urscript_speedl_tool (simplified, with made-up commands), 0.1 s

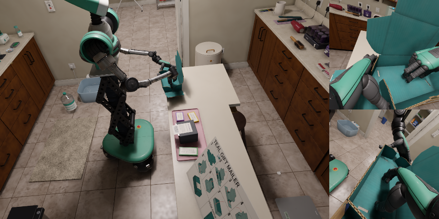R -42 1110 1455, 0 100 1, -13 -1 99, 63, tips 15 6 124, 25 85 125, 7 83 125, -10 41 65, -21 40 59. L -62 1096 1589, 12 64 -76, -98 -3 -17, 96, tips 10 36 106, 19 -129 107, 4 -130 108, -13 -131 105, -31 -125 83. Base. Camera 2007, -6 68 73, 100 8 0

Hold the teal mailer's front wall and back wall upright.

right: speedl(in_tool([0.000, 0.000, 0.000, 0.00, 0.00, 0.00]), a=5)
right: rq_move(95)
right: set_thumb([0.000, 0.000, 0.000])
right: set_index([0.000, 0.000, 0.000])
right: set_middle([0.000, 0.000, 0.000])
right: set_ring([0.000, 0.000, 0.000])
right: set_little([0.000, 0.000, 0.000])
left: speedl(in_tool([0.000, 0.000, 0.000, -0.03, -0.02, 0.00]), a=5)
left: rq_move(0)
left: set_thumb([0.016, -0.002, -0.001])
left: set_index([0.000, 0.000, 0.000])
left: set_middle([0.000, 0.000, 0.000])
left: set_ring([0.000, 0.000, 0.000])
left: set_little([0.000, 0.000, 0.000])
set_base([0.000, 0.000, 0.00])
